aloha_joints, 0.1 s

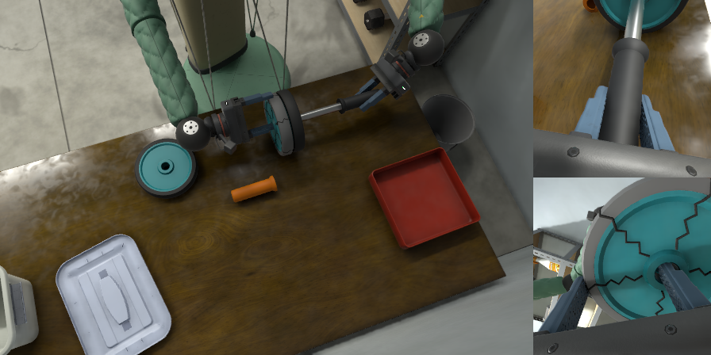R joints -15 4 13 102 98 -85 143, 517 -197 121, 29 96 0, 55 -17 -82, 78. L joints 18 34 -46 96 -92 56 -95, 620 40 76, -4 -83 -56, -90 28 -34, 34. Torso joints 901. Base. Camera 891 -505 1039, -24 20 -95, 58 81 2
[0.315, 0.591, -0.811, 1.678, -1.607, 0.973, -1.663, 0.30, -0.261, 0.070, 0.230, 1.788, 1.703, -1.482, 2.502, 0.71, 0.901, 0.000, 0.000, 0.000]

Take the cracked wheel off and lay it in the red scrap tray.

[0.315, 0.592, -0.812, 1.680, -1.611, 0.972, -1.659, 0.22, -0.266, 0.082, 0.242, 1.788, 1.716, -1.490, 2.501, 0.70, 0.902, 0.000, 0.000, 0.000]
